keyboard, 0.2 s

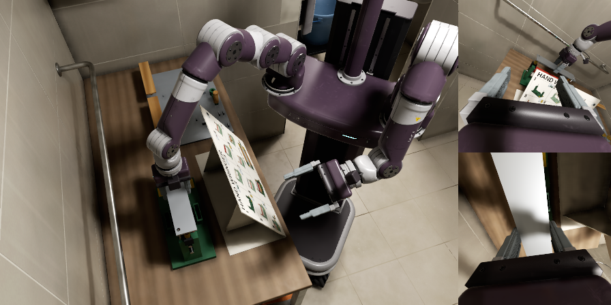R -182 951 582, 0 100 0, 96 0 28, 58. L 142 826 485, -92 32 -22, -32 -34 88, 94. Base. Camera 1170, -2 80 60, 100 3 0

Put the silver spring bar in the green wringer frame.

R> f9 x12
